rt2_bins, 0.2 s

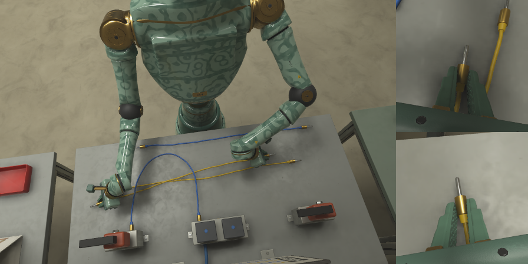R 484 -468 16, 14 -65 -75, -98 -21 0, 15. L 385 247 16, -5 61 -79, 100 8 0, 15. Base. Camera 707 -40 1083, -41 1 -91, 13 99 -5

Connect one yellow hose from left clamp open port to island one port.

0 112 129 140 129 128 136 255 127 128 139 128 128 124 255 128 128 128
